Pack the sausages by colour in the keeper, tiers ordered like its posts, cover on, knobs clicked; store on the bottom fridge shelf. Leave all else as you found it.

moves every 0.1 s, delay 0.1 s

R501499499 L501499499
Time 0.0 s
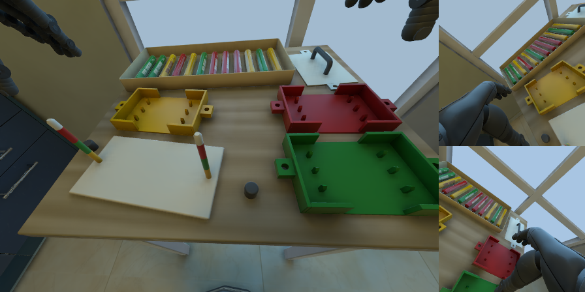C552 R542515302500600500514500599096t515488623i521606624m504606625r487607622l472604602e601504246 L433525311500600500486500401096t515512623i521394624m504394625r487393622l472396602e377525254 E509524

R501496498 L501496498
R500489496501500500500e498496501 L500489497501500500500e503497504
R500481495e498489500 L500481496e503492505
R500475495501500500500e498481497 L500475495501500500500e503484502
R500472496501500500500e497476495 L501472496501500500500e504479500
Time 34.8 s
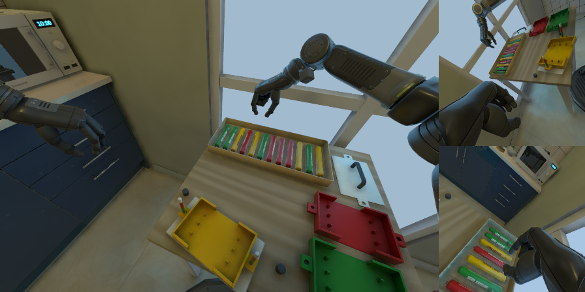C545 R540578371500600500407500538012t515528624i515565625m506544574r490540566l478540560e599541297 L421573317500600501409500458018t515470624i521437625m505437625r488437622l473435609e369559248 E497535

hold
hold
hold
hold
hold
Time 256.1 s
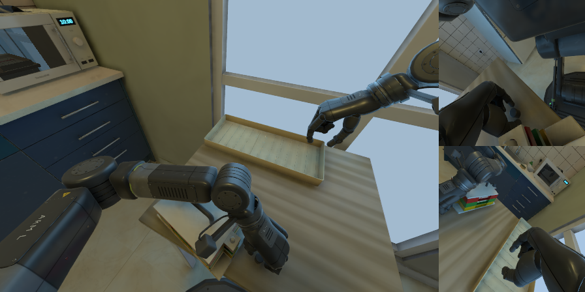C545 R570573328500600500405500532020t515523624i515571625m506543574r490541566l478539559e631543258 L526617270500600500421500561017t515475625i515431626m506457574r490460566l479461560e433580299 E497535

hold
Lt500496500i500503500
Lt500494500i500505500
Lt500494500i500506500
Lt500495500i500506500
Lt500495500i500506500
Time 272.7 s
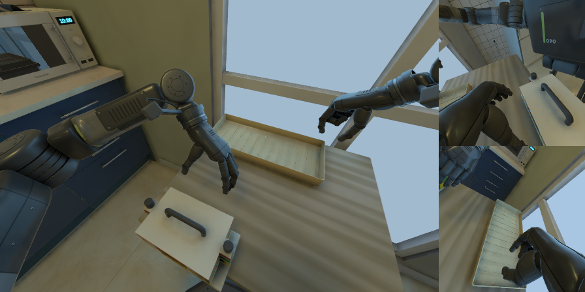C545 R581572334499600500431500573020t515523624i515571625m506543574r490541566l478539559e634545252 L494583305485594470409499540096t515516621i521402625m504401625r487401622l472410608e415559297 E497535

R511497507500517500500 L468481506503487501500t500489502i500512500m500512500r500512500l500513500
R511497507500517500500 L459488507504484501500t500491501i500512500m500512500r500512500l500511500
R510497506500516500500 L455493507504483501500t500490500i500512500m499512500r500512500l500505500
R508497505500513499500 L455495507505482502500t500488500i500512500m499512500r500512500l500505500
R506497503500509499500 L456494507505482502500t500489500i500512500m500512500r500512500
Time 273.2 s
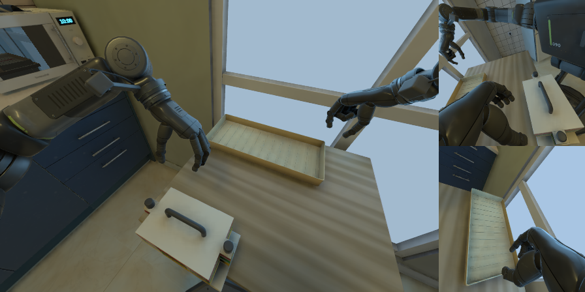C545 R587571338499600500458500591020t515523624i515571625m506543574r490541566l478539559e634545251 L477573310491596472402496517065t515500625i521421625m504420625r487421622l472426609e399554289 E497535

R503498501 L455494507505482502500t500488500i500505500m500505500r500505500e466495469
R501499500501501500500 L455495507504482501500t500488500i500504500m500505500r500504500e469494468
L455494507505482501500t500488500i500502500
L456495506505483502500i500501500m500501500
L456494507505482502500t500488498i500507499m500504499
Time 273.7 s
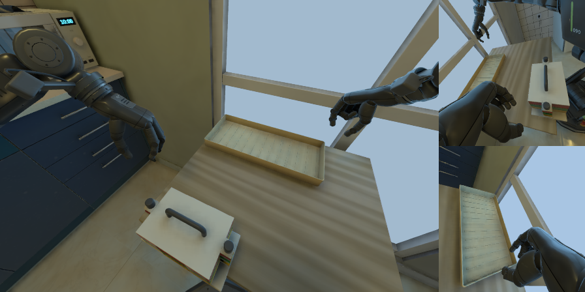C545 R590571340499600500465500594020t515523624i515571625m506543574r490541566l478539559e634545251 L454571315497598479402493482035t515481625i521432625m504432625r487431622l472430609e381552272 E497535

L456494507504482501500t500498500i500501500m500501500
L456494507504482501500t500497500i500501500
L456495507505482502500i500497500
L455494507505482502500t500499500m500499500
L456494506505483502500
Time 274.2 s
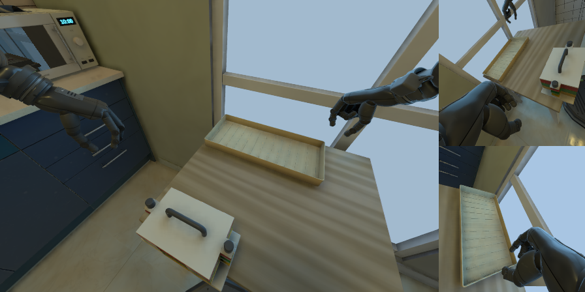C545 R590571340500600500465500594020t515523624i515571625m506543574r490541566l478539559e634545252 L430569319500599487414494449026t515474624i521434625m504433625r487432622l472430609e371553256 E497535

L457495506505482502500
L457495507505482501500
L457494507504483501500e494497481
L459494506504483502500
L467495504504486502500
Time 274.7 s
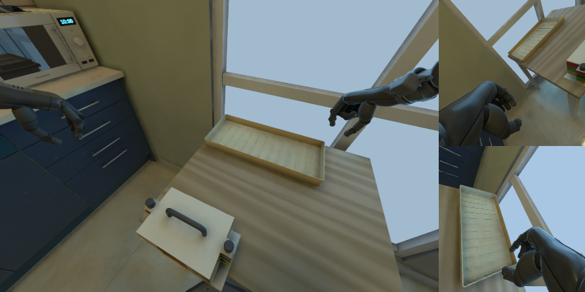C545 R590571340500600500465500594020t515523624i515571625m506543574r490540566l478539559e634545252 L408566324501600495433497425026t515474624i521433625m504433625r487432622l472430609e367553244 E497535

L477497503503490501500
L488498502
R500499499 L496499500
hold
hold
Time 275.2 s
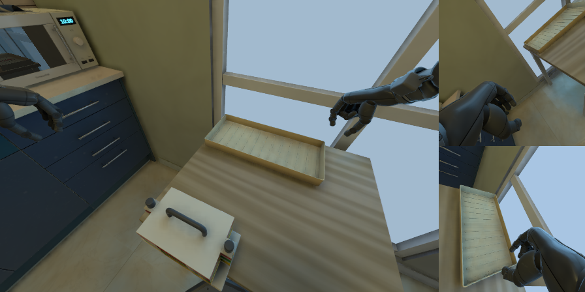C545 R589571340500600500465500594020t515523624i515571625m506543574r490541566l478539559e634545252 L395565326500600500449500414026t515474624i521433625m504433625r487432622l472430609e366552240 E497535

hold
hold
R501499499 L501498499
hold
hold
L501499499
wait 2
E493499
E474495
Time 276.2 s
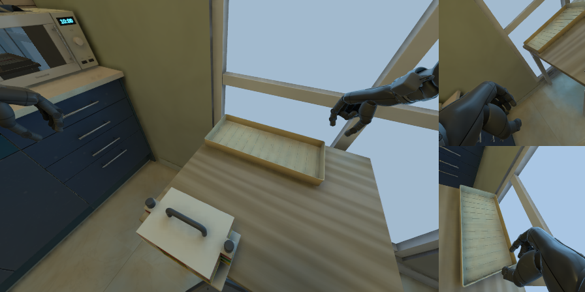C545 R590571340500600500465500594020t515523624i515571625m506543574r490541566l478539559e635545252 L395565326500600500448500414026t515474624i521433625m504433625r487432622l472430609e366552240 E497535

E446488
E415481
E386475
E363470
R501499499 E349467
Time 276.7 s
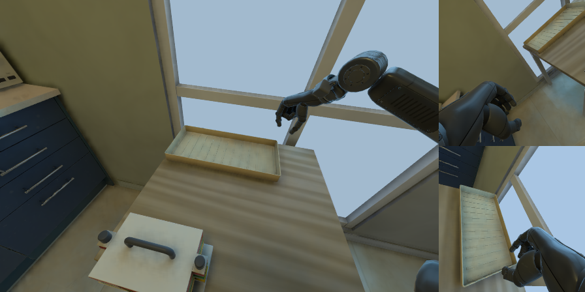C541 R560572358500600500443500582020t515523624i515571625m506543574r490540566l478539559e625546283 L375566297500600500471500404026t515474624i521433625m504433625r487432622l472430609e367554206 E482532

E343466
E348467
R501499499 E362470
E384475
E414481
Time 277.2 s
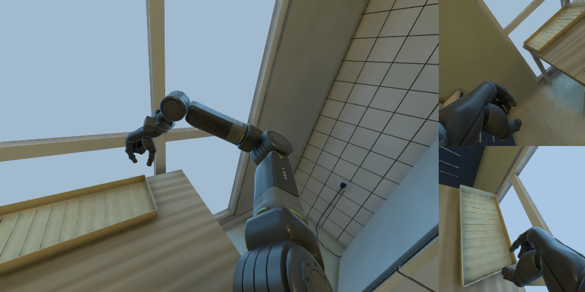C525 R440578356500600500400500509020t515523624i515571625m506543574r490541566l478539559e539552358 L369572174500600500555500417026t515474624i521433625m504433625r487432622l472430609e434560111 E432521

E448489
hold
hold
hold
hold
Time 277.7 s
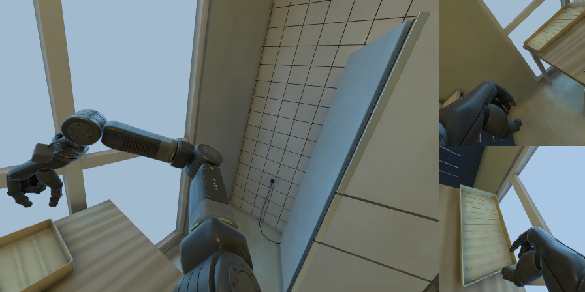C518 R404580331500600500402500478020t515523624i515571625m506543574r490541566l478539559e498554364 L392574137500600500578500437026t515474624i521433625m504433625r487432622l472430609e473562096 E414517

hold
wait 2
B497500494
B491501484
B484501471
B478502459
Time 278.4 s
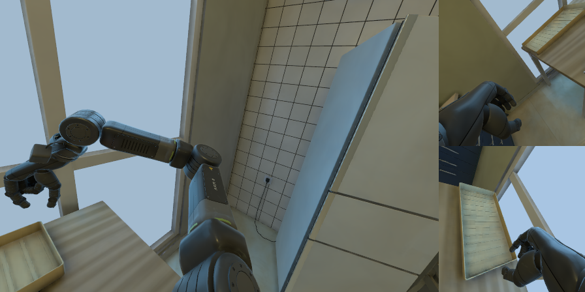C518 R405581331500600500402500478020t515523624i515571625m506543574r490541566l478539559e497554363 L393575136500600500578500437026t515474624i521433625m504433625r487432622l472430609e475562095 E414517

B472502448
B467503439
B463503433
B460504428
B459505426
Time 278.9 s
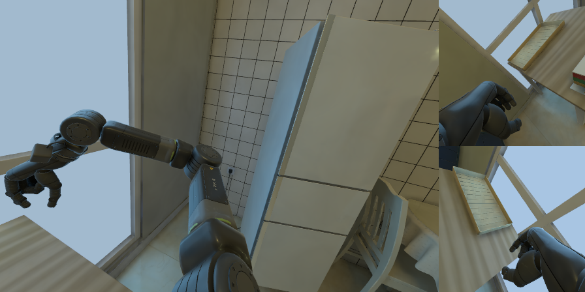C518 R405580331500600500402500478020t515523624i515571625m506543574r490541566l478539559e492554363 L392574136500600500578500437026t515474624i521433625m504433625r487432622l472430609e475562094 E414517

B459505424
B460505424
B462504428
B465503435
B469503443
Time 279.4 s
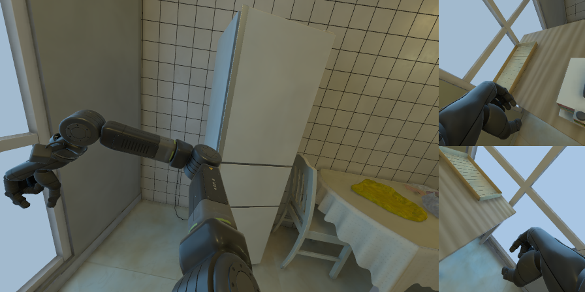C518 R404580331500600499402499478020t515523624i515571625m506543574r490540566l478539559e492554363 L392574136500600500578500437026t515474624i521433625m504433625r487432622l472430609e474562095 E414517

B473502451
B479501462
B486501475
B494501488
B499500495
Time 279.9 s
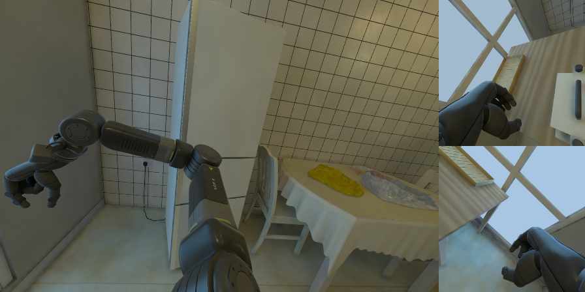C518 R404580331499600499402499478020t515523624i515571625m506543574r490540566l478539559e496554363 L392574136499600500578500438026t515474624i521433625m504433625r487432622l472430609e472562096 E414517

B501498494
B500496487
B500494479
B499493473
B499491467
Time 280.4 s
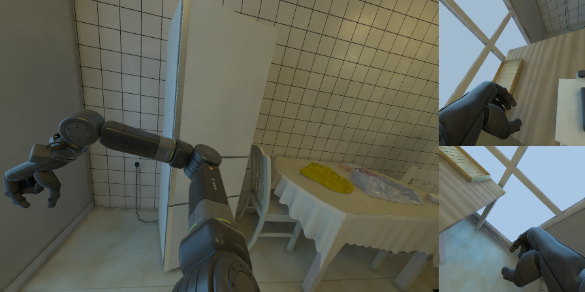C518 R404580331500600500402500478020t515523624i515571625m506543574r490540566l478539559e498554364 L392574136500600500578500438026t515474624i521433625m504433625r487432622l472430609e474562096 E414517

B499489460
B500488454
B500487449
B499486444
B499484439
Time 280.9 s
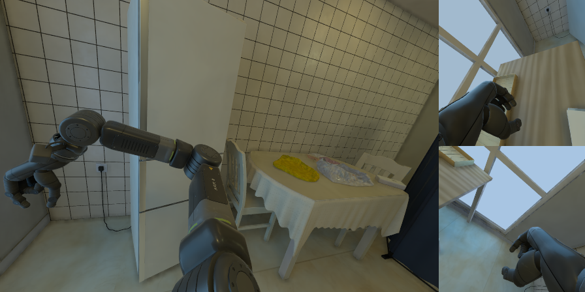C518 R404580331500600500402500478020t515523624i515571625m506543574r490540566l478539559e495554362 L392574136500600500578500438026t515474624i521433625m504433625r487432622l472430609e476562094 E414517

B499482434
B499481430
B498481426
B498480423
B498479420
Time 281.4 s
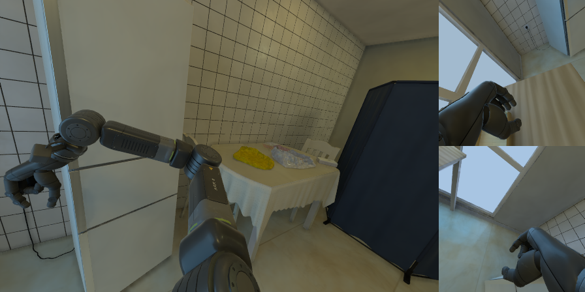C518 R404580331500600500402500478020t515523624i515571625m506543574r490540566l478539559e494554362 L392574136500600500578500437026t515474624i521433625m504433625r487432622l472430609e477562093 E414517

B499479418
B499479418
B498478416
B498477415
B498478417
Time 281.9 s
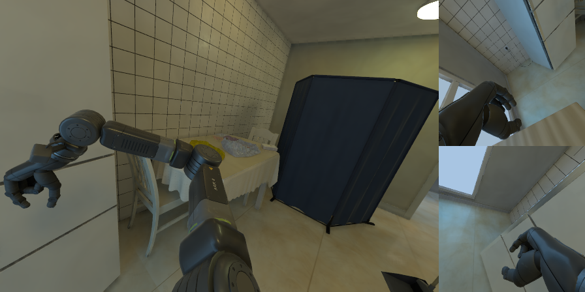C518 R404580331500600500402500478020t515523624i515571625m506543574r490540566l478539559e494554362 L392574136500600500578500437026t515474624i521433625m504433625r487432622l472430609e478562093 E414517

B498478416
B498479419
B499479419
B499480422
B498480426
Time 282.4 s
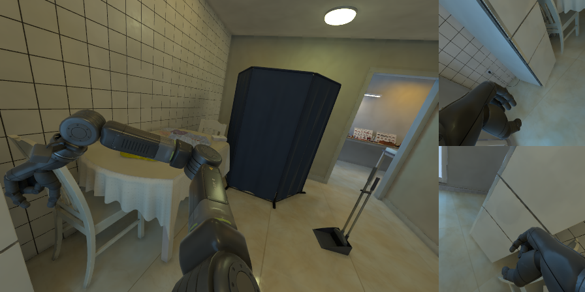C518 R404580331500600500402500478020t515523624i515571625m506543574r490540566l478539559e498554364 L392574136500600500578500437026t515474624i521433625m504433625r487432622l472430609e473562096 E414517

B498481429
B499482432
B499483435
B499485442
B499486447
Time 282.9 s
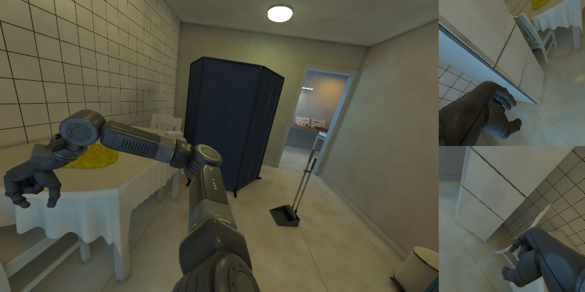C518 R404580331500600499402500478020t515523624i515571625m506543574r490540566l478539559e495554362 L392574136500600500578500437026t515474624i521433625m504433625r487432622l472430609e476562094 E414517

B500487452
B500489458
B499491464
B499492469
B500494476
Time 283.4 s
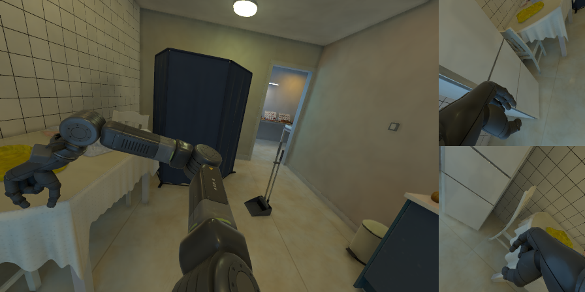C518 R404580331500600499402500478020t515523624i515571625m506543574r490540566l478539559e496554363 L392574136500600500578500437026t515474624i521433625m504433625r487432622l472430609e475562095 E414517

B500495483
B500497490
hold
hold
hold
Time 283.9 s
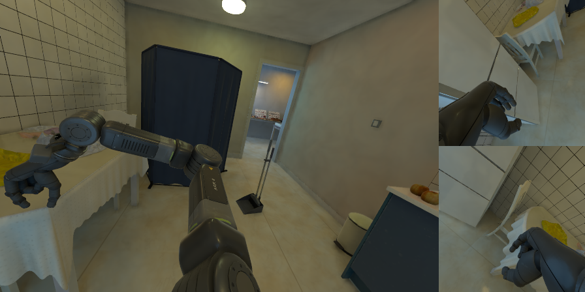C518 R404580331500600499402500478020t515523624i515571625m506543574r490540566l478539559e498554363 L392574136500600500578500437026t515474624i521433625m504433625r487432622l472430609e473562095 E414517

E507499
E524498
E550495
E580493
E608491
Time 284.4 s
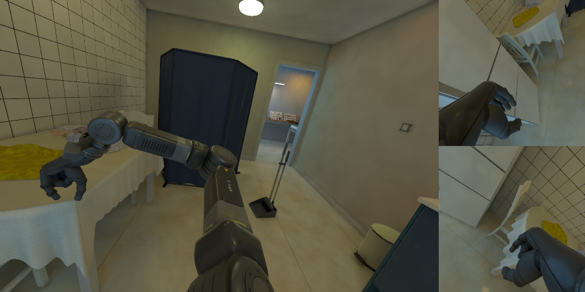C519 R418580342500600500400500491020t515523624i515571625m506543574r490540566l478539559e515554363 L381574151500600500569500428026t515474624i521433625m504433625r487432622l472430609e456562100 E421517

E631489
E649488
E662487
E668486
E665486
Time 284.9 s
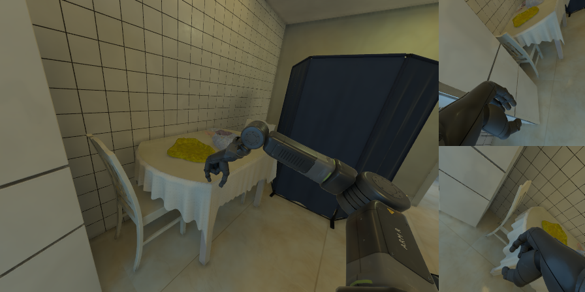C521 R519579368500600500421500562020t515523624i515571625m506543574r490540566l478539559e604553317 L361573255500600500501500400026t515474624i521433625m504433625r487432622l472430609e381561166 E465513

E656487
E641489
E619491
E593493
E562495
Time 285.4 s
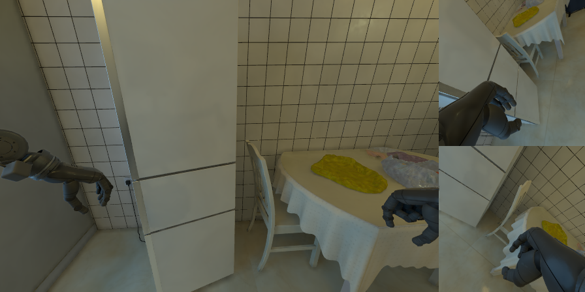C519 R612580315500600500487500599020t515523624i515571625m506543574r490540566l478539559e636554219 L420574346500600500430500428026t515474624i521433625m504433625r487432622l472430609e372562269 E510509

hold
hold
hold
hold
hold
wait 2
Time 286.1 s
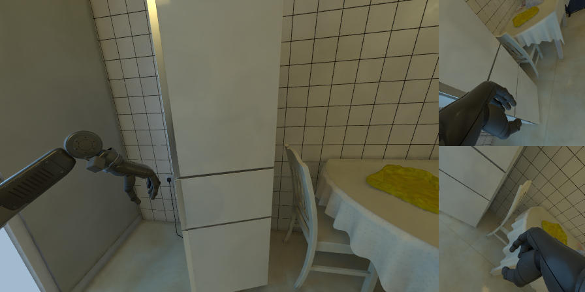C518 R625581297500600500503500600020t515523624i515571625m506543574r490540566l478539559e633555198 L439575357500600500420500440026t515474624i521433625m504433625r487432622l472430609e380563289 E519509

L498496503500497498500
L497493507500493495500
L495490512500490492500
L494487515499487490500
L493486517499486489500
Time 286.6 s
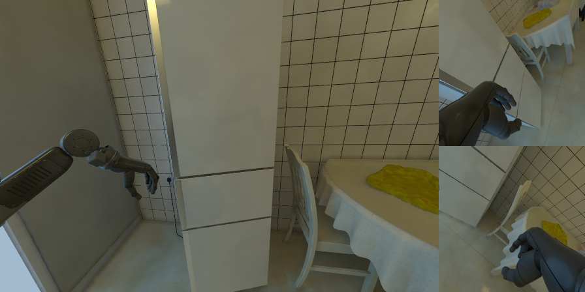C518 R625581297500600500503500600020t515523624i515571625m506543574r490540566l478539559e633555198 L438572362509600500428506431026t515474624i521433625m504433625r487432622l472430609e380563289 E519509

L493485518499486489500
L493485518499486488500
L493484518500486488500
L492483518500486488500
L492482519500487488500
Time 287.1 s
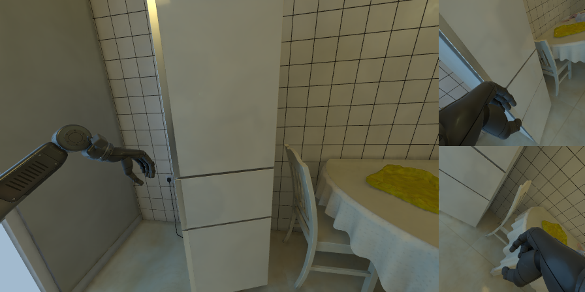C518 R625581297500600500503500600020t515523624i515571625m506543574r490540566l478539559e633555198 L435564372530595503451518415026t515474624i521433625m504433625r487432622l472430609e380562290 E519509

L493482519500487487500
L493482519499487487500
L493482519499488486500
L494481519500489486500
L494480519500489486500
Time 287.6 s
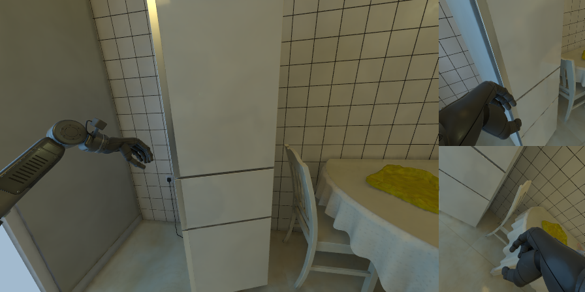C518 R625581297500600500503500600020t515523624i515571625m506543574r490540566l478539559e633555198 L432554383552585511478526406026t515474624i521433625m504433625r487432622l472430609e382562292 E519509

L494479519500488486500
L495479519500489485500
L496478519500490485500
L497477519500490485500e506494505
L498477519500490484500
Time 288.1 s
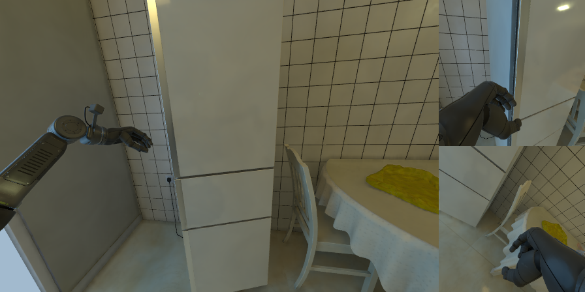C518 R625581297500600500503500600020t515523624i515571625m506543574r490540566l478539559e633555198 L431542395570568523505527404026t515474624i521433625m504433625r487432622l472430609e386561296 E519509

L498477518500491484500
L499477518500492484500
L500476518501492483500
L501476517501492483500
L501476517500493483500
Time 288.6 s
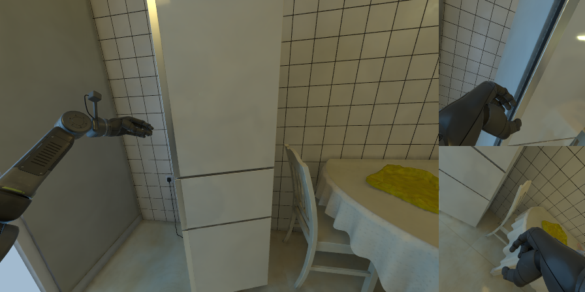C518 R625581297500600500503500600020t515523624i515571625m506543574r490540566l478539559e633555198 L430529406583544535528521406026t515474624i521433625m504433625r487432622l472430609e391558301 E519509

L501476517500494483500
L502477516500494482500
L502477516500494482500
L501477515500494483500
L501479514500494484500
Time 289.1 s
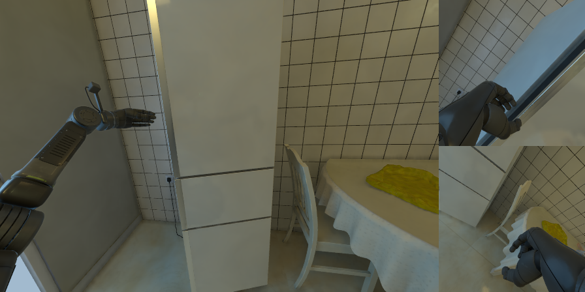C518 R625581297500600500503500600020t515523624i515571625m506543574r490540566l478539559e633555198 L431516416588516544543509410026t515474624i521433625m504433625r487432622l472430609e398555306 E519509

L501483511500495487500
L500487508500497490500
hold
L499497500500499498500
hold
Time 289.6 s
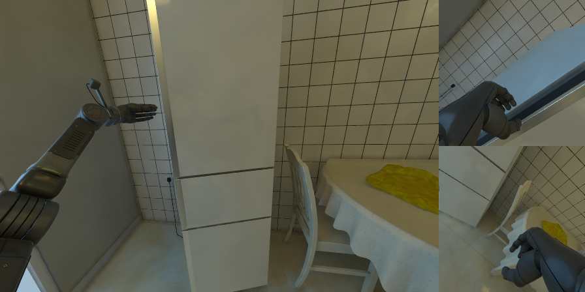C518 R624581296500600500503500600020t515523624i515571625m506543574r490540566l478539559e633555198 L432509421587500549549500413026t515474624i521433625m504433625r487432622l472430609e404552310 E519509

hold
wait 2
L501499499
L502499499
hold
hold
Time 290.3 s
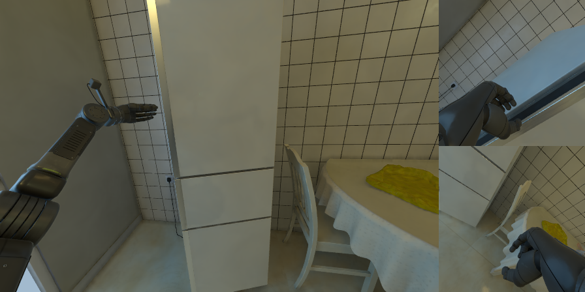C518 R625581296500600500503500600020t515523624i515571625m506543574r490540566l478539559e633555198 L432509421587500550550500413026t515474624i521433625m504433625r487432622l472430609e404552310 E519509

hold
L504499499
L509498500
L514498501
L515498501
L514498500501500500500
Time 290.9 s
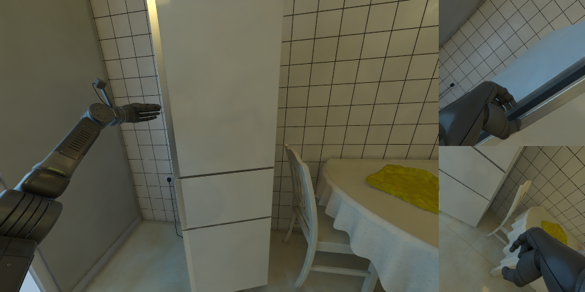C518 R625581296500600500503500600020t515523624i515571625m506543574r490540566l478539559e633555198 L435509422587500550550500413026t515474624i521433625m504433625r487432622l472430609e405552310 E519509

L512498500
L510499499e500496500
L508499499e501497501
Le502500502
hold
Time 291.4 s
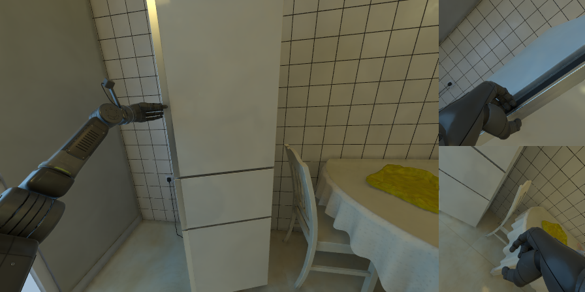C518 R624581296500600500503500600020t515523624i515571625m506543574r490540566l478539559e633555198 L442509423587500550550500413026t515474624i521433625m504433625r487432622l472430609e406552311 E519509

hold
L500499499
Lt500498500i500502500m500503500r500503500l500503500
Lt500496500i500504500m500505500r500505500l500505500
Lm500505500r500505500l500505500
Lt500496500i500504500m500505500r500505500l500505500
Lt500496500i500504500m500505500r500505500l500505500
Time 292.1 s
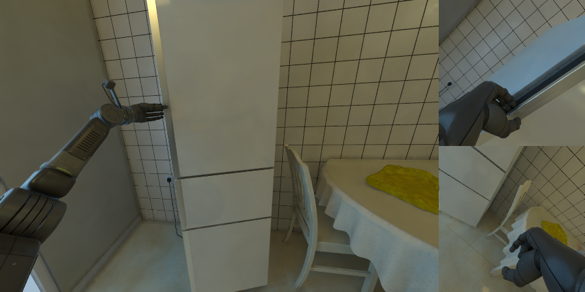C518 R625581297500600500503500600020t515523624i515571625m506543574r490540566l478539559e633555198 L442509423587500550550500413019t515471624i521436625m504437625r487436622l472434609e406552311 E519509

Li500504500m500505500r500505500l501505500
Lt499496500i500504500m500505500r500505500l501505500
Lt499496500i500504500m500505500r500501500l500505500
Lt500496500i500504500m500501500l500505500
Lt500501500i500505500l500505500
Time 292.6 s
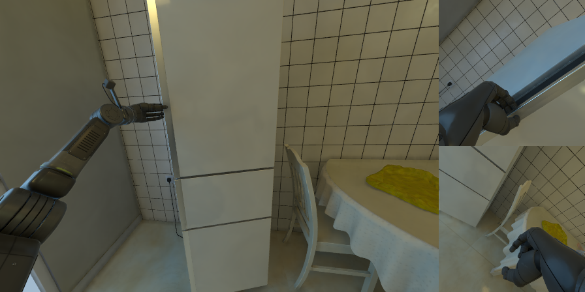C518 R625581297500600500503500600020t515523624i515571625m506543574r490540566l478539559e633555198 L442509423587500550550500413010t515466624i521441625m504443626r487442622l473441609e406552311 E519509

Lt500494498i500502499m500504498r500502499
Lt502481493i499508496m501508497r501504499
Lt503469486i499514493m501511495r501505498
Lt504467485i499516493m501511495r501505498
Lt504469485
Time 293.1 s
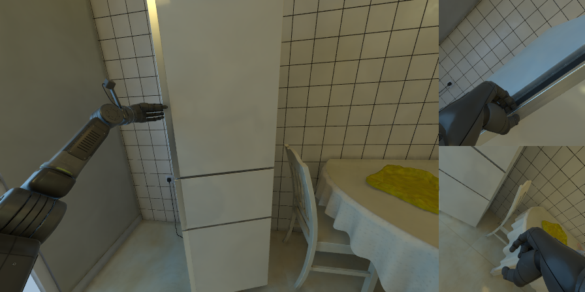C518 R625581297500600500503500600020t515523624i515571625m506543574r490540566l478539559e633555198 L442509423587500550550500413005t515464624i521444625m504444626r488442622l472447609e406552311 E519509

hold
Lm501512494
hold
hold
L500499497
L501499494
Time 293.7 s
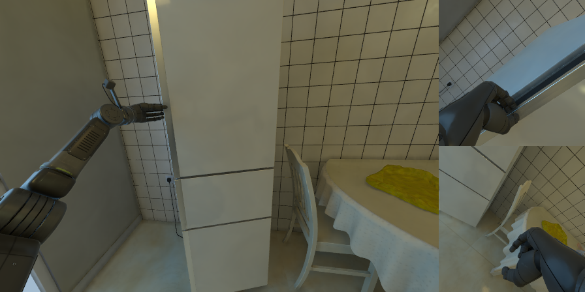C518 R625581297500600500503500600020t515523624i515571625m506543574r490540566l478539559e633555198 L442509423587500549549501413005t515463624i520443625m505443626r488442622l472447609e406552311 E519509

L501498490
L502498485t503472486i499518492r500506497
L504498478
L507498469499501500500t503473487i500520492m500514494r501507497
L510498459499502500500t503476487r501507497
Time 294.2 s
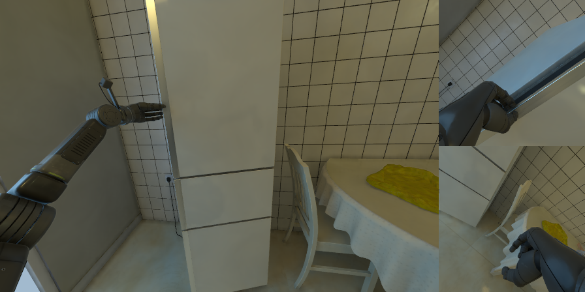C518 R624581296500600500503500600020t515523624i515571625m506543574r490540566l478539559e633555196 L443509418586499550550501414004t516457622i519439626m505439627r487438623l472447609e401554307 E519509

L512498455t503475487i500520492e473503479
L513498457t504472485i498517492m500513494r500504499
L515499458500501500500t504470484i499516493m500511495r500502499
L518499456500502500500
L520499455
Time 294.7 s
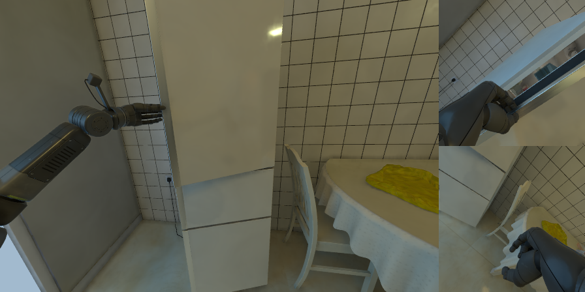C518 R625581296500600500503500600020t515523624i515571625m506543574r490540566l478539559e633555198 L449509397587500549549501413004t515461623i520442625m504442626r487441622l472447609e387556297 E519509

L521499455500502500500
L522499457
L521499462500502500500t504468483m500509497
L519499467
L514499475i498514494r501503499
